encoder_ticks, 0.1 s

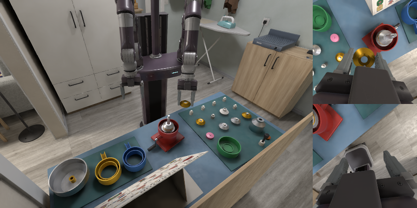R joints 12 -11 35 128 0 20 0, 309 -244 211, 14 -3 -99, -21 -98 0, 94. L joints -25 14 26 106 -3 11 3, 460 6 214, 37 -16 -91, -41 -91 -1, 57. Torso joints 704. Base. Camera 1025 -316 740, -74 21 -64, 29 96 -1
2189,1917,2446,3506,2045,2275,2046,94,1764,2204,2343,3249,2014,2171,2086,57,704,0,0,2048

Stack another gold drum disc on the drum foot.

2189,1917,2446,3506,2047,2275,2045,94,1710,2285,2313,3149,2047,2213,2047,53,704,0,0,2048
